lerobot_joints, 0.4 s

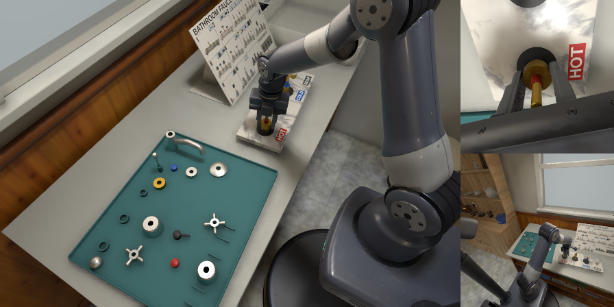R joints 24 42 90 0 47 50, 475 -181 71, 1 0 -100, -96 -29 -1, 35. Torso joints 498. Base. Camera 250 404 749, 31 -50 -81, -86 -51 -2
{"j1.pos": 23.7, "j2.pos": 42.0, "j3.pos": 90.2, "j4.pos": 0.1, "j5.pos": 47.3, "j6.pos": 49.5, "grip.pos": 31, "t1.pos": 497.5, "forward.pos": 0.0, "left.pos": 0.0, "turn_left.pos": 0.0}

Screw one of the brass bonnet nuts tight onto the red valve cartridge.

{"j1.pos": 24.0, "j2.pos": 42.0, "j3.pos": 90.6, "j4.pos": 0.6, "j5.pos": 46.6, "j6.pos": 68.3, "grip.pos": 0, "t1.pos": 497.5, "forward.pos": 0.0, "left.pos": 0.0, "turn_left.pos": 0.0}
